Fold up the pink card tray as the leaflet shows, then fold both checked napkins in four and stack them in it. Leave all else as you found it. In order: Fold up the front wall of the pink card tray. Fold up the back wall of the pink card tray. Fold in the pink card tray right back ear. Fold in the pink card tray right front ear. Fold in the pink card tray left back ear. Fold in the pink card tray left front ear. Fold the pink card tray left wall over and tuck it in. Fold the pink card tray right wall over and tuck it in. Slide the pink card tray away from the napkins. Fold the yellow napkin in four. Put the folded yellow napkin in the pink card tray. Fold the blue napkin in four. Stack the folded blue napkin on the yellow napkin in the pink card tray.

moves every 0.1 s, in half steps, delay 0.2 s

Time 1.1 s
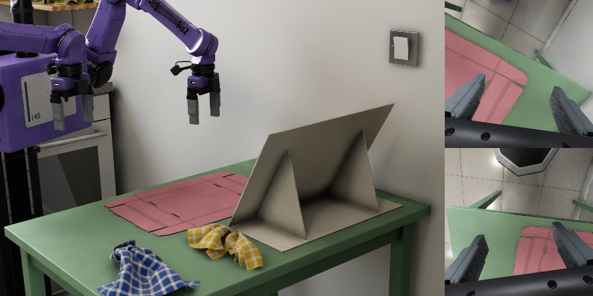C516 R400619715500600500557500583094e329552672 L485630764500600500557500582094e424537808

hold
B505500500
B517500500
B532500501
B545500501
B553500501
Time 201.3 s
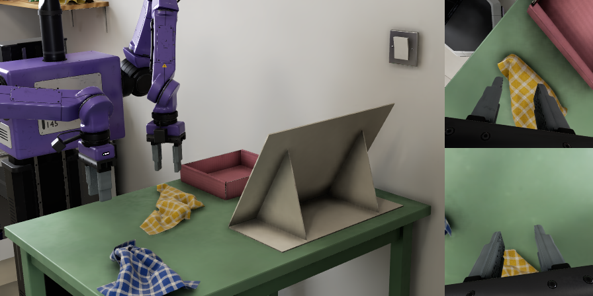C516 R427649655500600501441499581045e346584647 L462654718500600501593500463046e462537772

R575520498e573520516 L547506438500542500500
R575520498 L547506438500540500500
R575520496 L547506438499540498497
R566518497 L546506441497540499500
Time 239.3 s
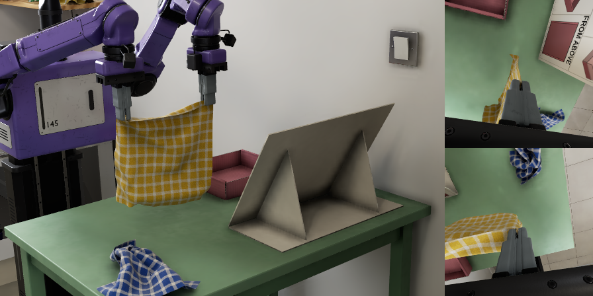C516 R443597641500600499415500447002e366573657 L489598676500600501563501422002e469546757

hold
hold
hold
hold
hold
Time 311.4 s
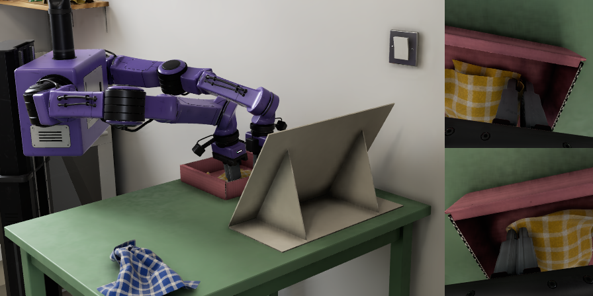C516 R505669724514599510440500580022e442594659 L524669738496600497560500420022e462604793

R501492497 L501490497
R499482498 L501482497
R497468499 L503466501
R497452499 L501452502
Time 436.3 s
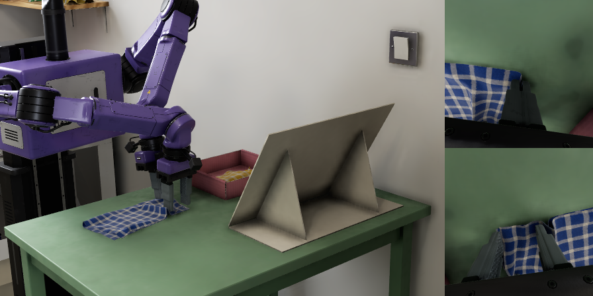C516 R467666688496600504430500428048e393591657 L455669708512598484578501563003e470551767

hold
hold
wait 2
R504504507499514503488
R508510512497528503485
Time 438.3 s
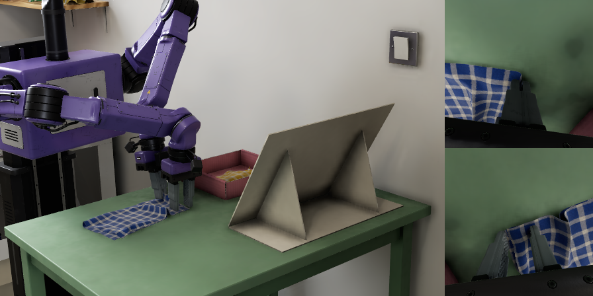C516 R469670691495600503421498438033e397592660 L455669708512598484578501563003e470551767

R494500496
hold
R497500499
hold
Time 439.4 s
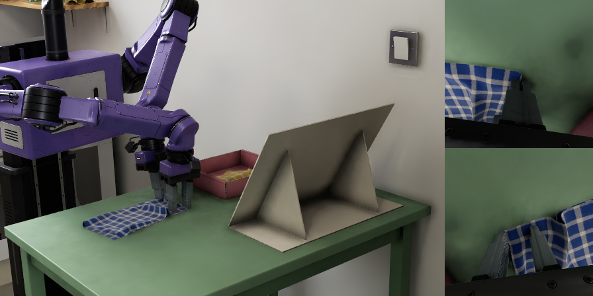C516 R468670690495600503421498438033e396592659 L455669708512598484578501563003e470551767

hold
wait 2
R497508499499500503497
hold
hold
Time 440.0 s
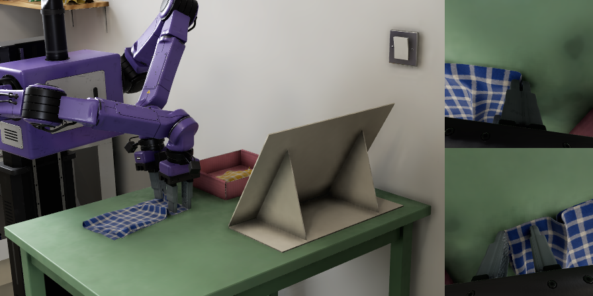C516 R468670690495600503421498438032e396592659 L455669708513598484578500563003e470551767

hold
R497508497501500502497
R497508497501500502508
hold
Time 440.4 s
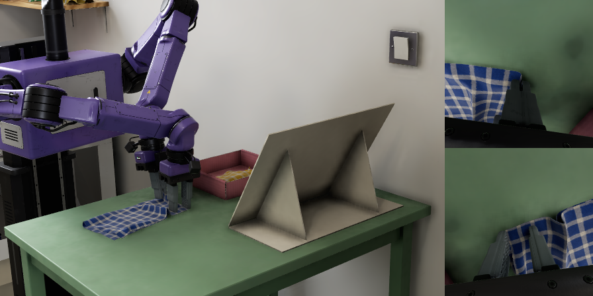C516 R468670690495600502421498438028e396592659 L455669708512598484578501563003e470551767

R495508497
R495508497501500502497
hold
hold
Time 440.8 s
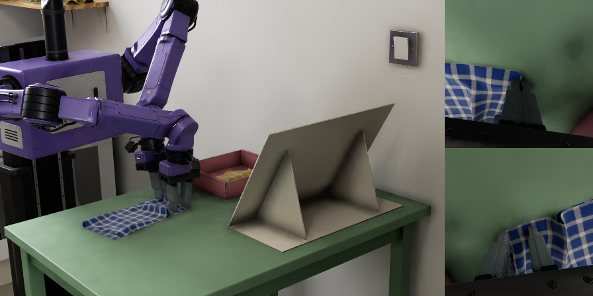C516 R468670690495600503421498438029e396592659 L455669708512598484578501563003e470551767

R497510497499500503500
R497508497499500503497
R495508497
hold
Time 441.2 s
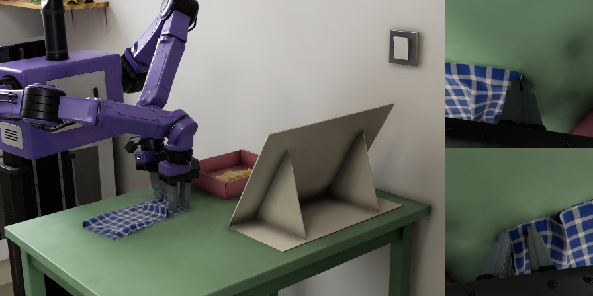C516 R468670689495600502422498438024e396592659 L455669708512598484578501563003e470551767

hold
R495508497501500502497
hold
hold
R497508497
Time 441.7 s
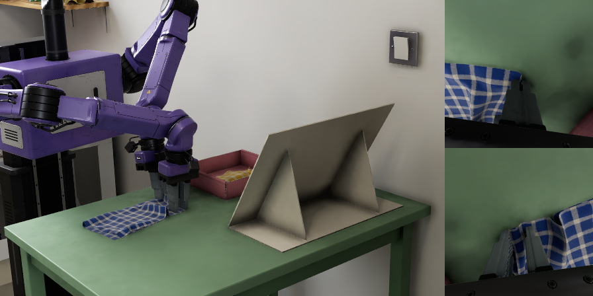C516 R467670689495600502422498438022e395592658 L455669708512598484578501563003e470551767

R497508497499502503497
hold
hold
R495508497
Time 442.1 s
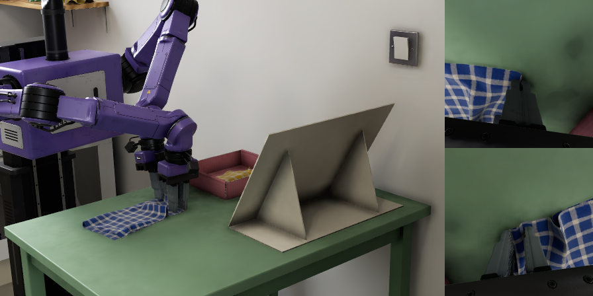C516 R467670689495600502421497439019e395592658 L455669708512598484578501563003e470551767

hold
hold
hold
hold
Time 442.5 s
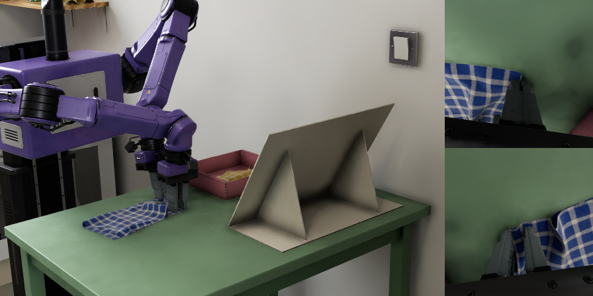C516 R467670689495600502421497439019e395591658 L455669708512598484578501563003e470551767

hold
hold
R497508499503500501500
hold
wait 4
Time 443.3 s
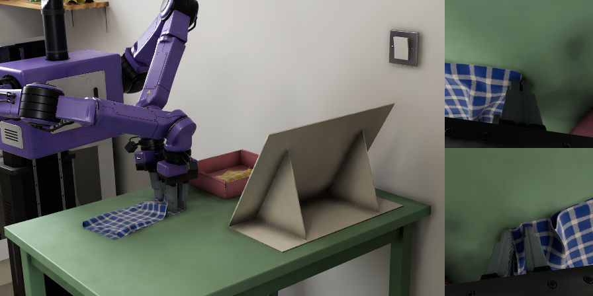C516 R467670689495600503421498439019e395592658 L455669708512598484578501563003e470551767

R497508499499500503495
R497508497
R497508497501500502497
R494508496
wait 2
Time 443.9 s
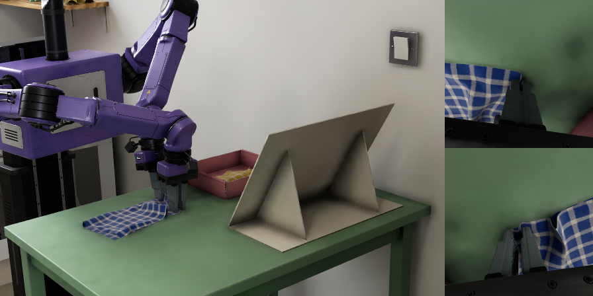C516 R467670689495600503421497439013e395592658 L455669708512598484578501563003e470551767

R497508497499500503493
R497508497499500503493 L500500500
R495508497
R494508496
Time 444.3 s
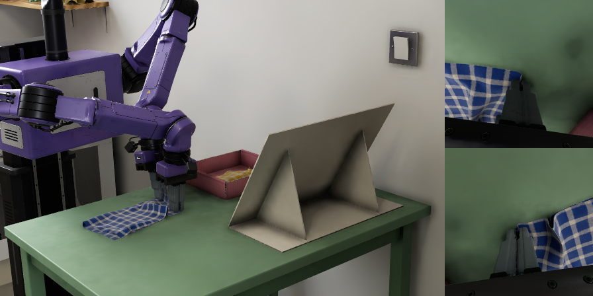C516 R466670688494600503421497439005e394591658 L455669708512598484578501563003e470551767

hold
R494508496500500500490
R494508496
hold
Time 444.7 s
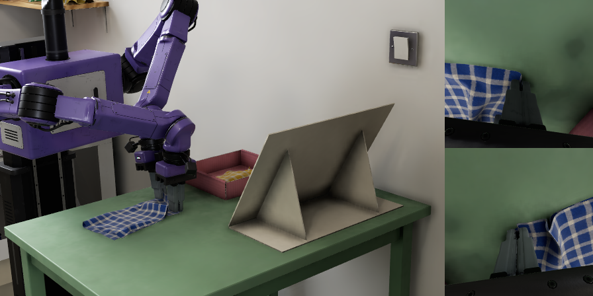C516 R466670688494600502421497439000e394591657 L455669708512598484578501563003e470551767

hold
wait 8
R497506497
R497502497
R499498498 L500496500
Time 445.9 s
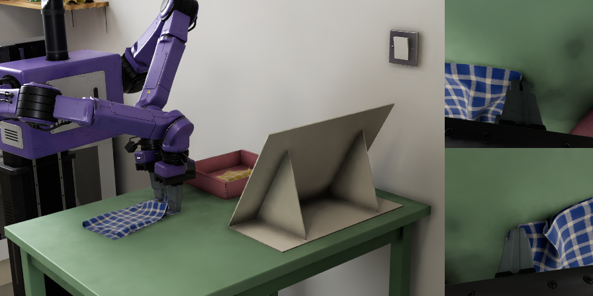C516 R465670688495600502421497439000e393591657 L455669708512598484578501563003e470551767

R500490500 L500492500
R503482501 L500486500
R503470501 L497476499
R503460501 L497466497
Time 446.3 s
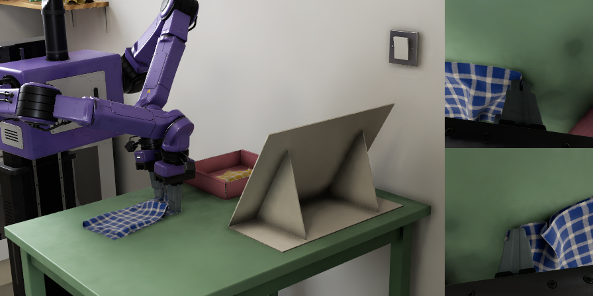C516 R465669687494600502421497439000e393590657 L455668708512598484578501563003e470551768

R500454500 L494458496
R497452499 L492456494
R497462499 L492464494
R497476499 L494478496
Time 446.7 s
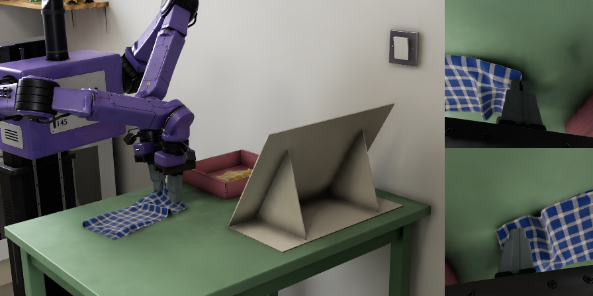C516 R465661687495600502421497439000e392586657 L454660707512598484578501563003e469548771

hold
R500498500 L500498500
hold
L500500500
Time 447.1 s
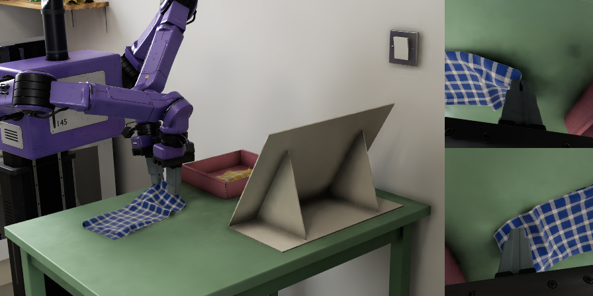C516 R465659687494600502421497439000e392584657 L454658707512598484578501563003e469547773

R500500500500500500510
R501500502499500503506
R506500504498500507505
R512500511494502515500
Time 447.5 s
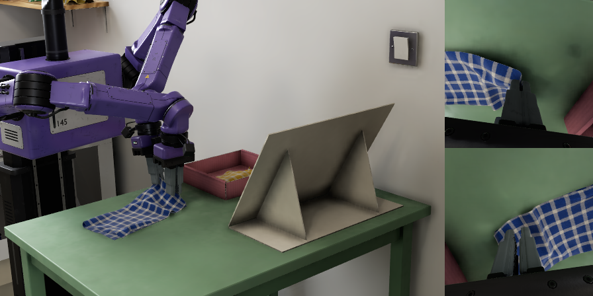C516 R465659687494600502421497439008e392584657 L454658707512598484578501563003e469547773

R520498515489504523518
R523498520487504530500
R527498523486504534512
R527502525486504534500
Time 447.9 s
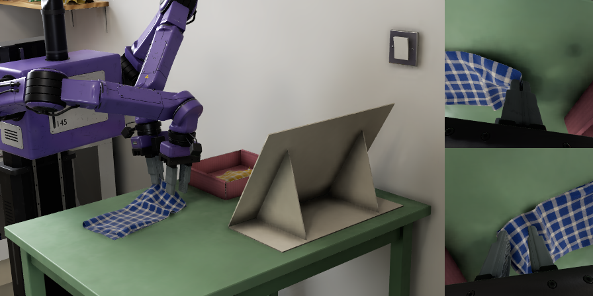C516 R468658690482598497421484440028e400584666 L454658706512598484578500563003e469547773

R527506525484504535508
R527508529485502530500e557572616
R521506527489500523500e544592593
R511506515494500513500e521584556 Le497498499
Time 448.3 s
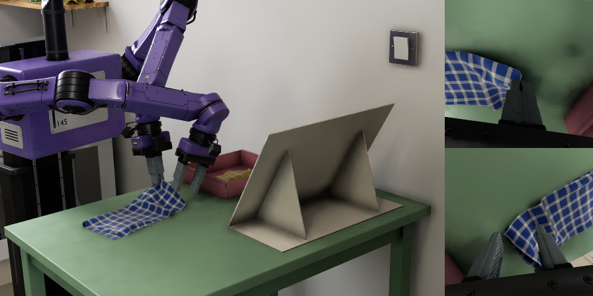C516 R473659694461592490426462445048e413592686 L454658707512598484578500563003e469547773

R502508499496502508500e506558525
Re503530508 Le501502502
R499502496498500501503
hold
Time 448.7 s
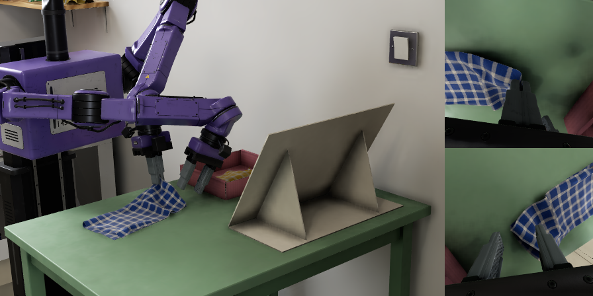C516 R474660696455589487428456446048e416604693 L454659707512598484578500563003e469548773

hold
R500500500
hold
hold
R498496494501502497500 L498496501
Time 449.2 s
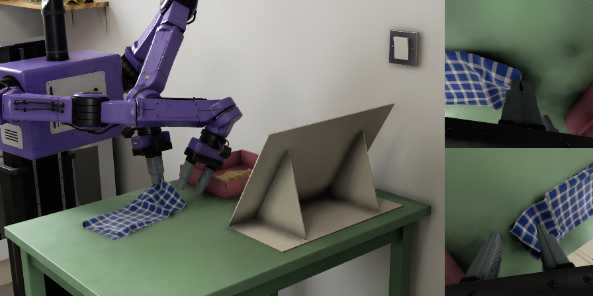C516 R474660696455589487428456446051e416604693 L454658706512598484578501563003e469547773

R497490486504504492503 L497492499
R494476468509508484500 L494484496
R491462453513512477500 L494476494
R489452442516516472500e444480382 L491470492
R488450439516518472500 L491468492500502500500
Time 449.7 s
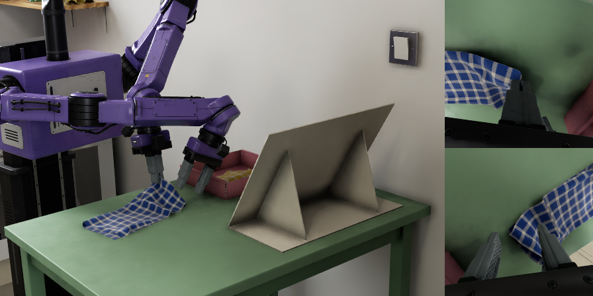C516 R474658692460591491424462447054e412601681 L453657706512598484578501563003e469546774

R482450439515522474500 L492462490502508499500
R474450441511526477503 L494456487502516499500
R464450442509530482500 L493450485504526501500e521508520
R458452444508534485500 L491444484506534500500e526512521
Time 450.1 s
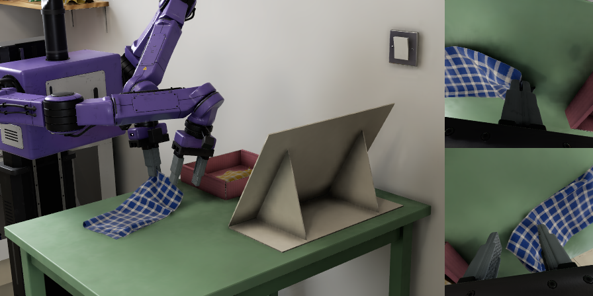C516 R471648681478597504412482456057e400598663 L452649704512598484580500559003e469545776

R456452443506538487500 L491442484506540500500e525512517
R454454446507538489500 L492440484506542498500e520510515
R454452446507538489500 L492442484506540498500e516508511
R455454447508538491503 L492442484506540498500e515510506
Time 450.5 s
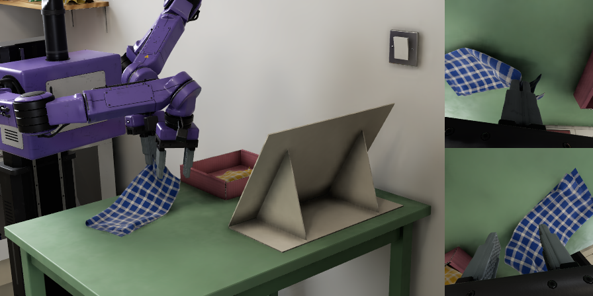C516 R464641672488599511404491473057e387594651 L450641702509598485590499543003e473547780

R455454447508538491500 L493442485506540500500
R454456452509538491500 L495442485506540500500
R451460466514536491500 L499444485506540500500
R447464480518536492500 L504444486506542498500
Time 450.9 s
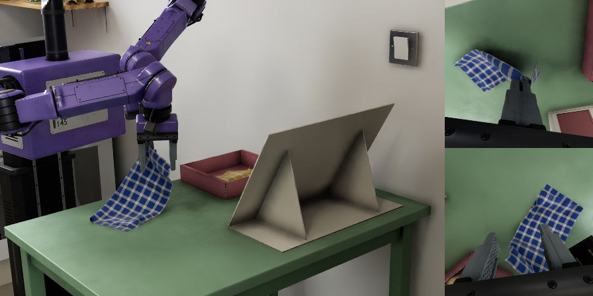C516 R456632662498599517400498496060e373591644 L449630699506599486598497519003e475549781

R446466489523536494500e423504477 L508444487506542498500
R447468492525536494504e424508481 L510444486506542498500
R448470494525536494500e419510485 L510446486506542498500
R449470494525536494500e418508489 L508448487506542500500
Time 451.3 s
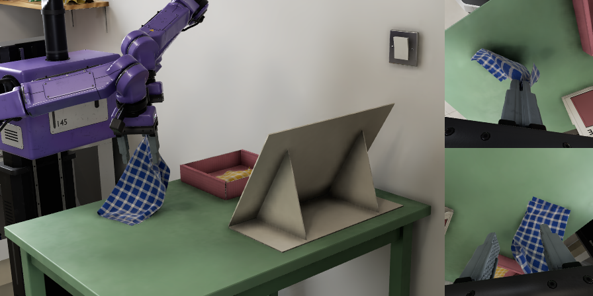C516 R447626658508596527402503518060e359591639 L450620697503599488600496493003e477550780

R447470492525536494500e420510493 L509446489506542500500
R448468494525536494500 L509446489506542498500
R448468496525536492500 L511446488506542498500
R452470501526534489503 L509448489506542498500
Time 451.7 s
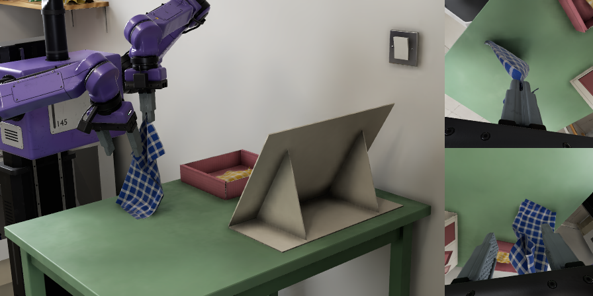C516 R438620657520590538409503540064e344593638 L452610694501600492595497468003e477551778

R456472513525534487500 L508450491506540498500e498506482
R461476523524532484505 L509452495506540498500
R465478528523532482500 L509454497506538498500
R468480530523532480500 L509454497506538500500
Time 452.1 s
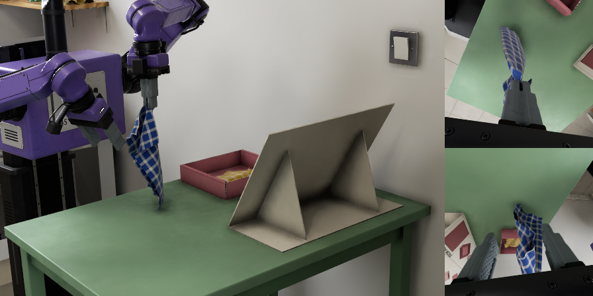C516 R429615658535582545420501560064e328595640 L453601692500600495583497445003e476552775

R468480530521532480500 L509456497506536500500
R468482530521530480500 L507458496506534498500
R476484523516522486500 L506468498504526499500
R484490514511514490500 L504480499502518499500
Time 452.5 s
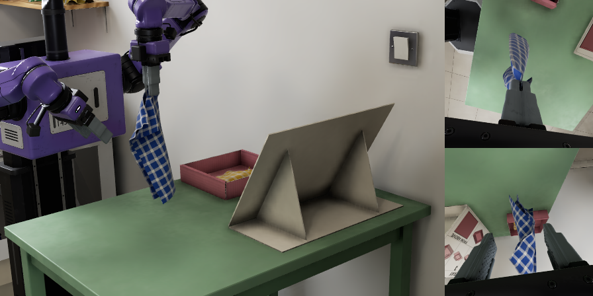C516 R424612663554570546434501575069e312597645 L455593692499600499568500427003e475552773

hold
R499498503 L504498499500504500500
hold
hold
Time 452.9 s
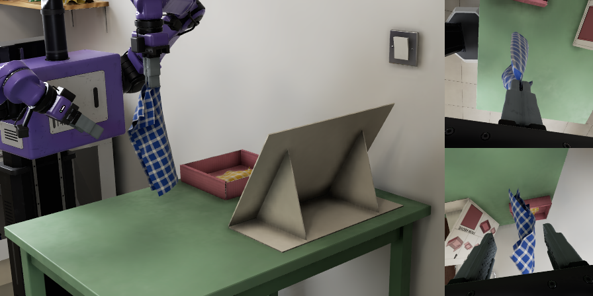C516 R421610665562564546440500580069e307598648 L456590691500600500560500420003e474552772

hold
hold
hold
hold
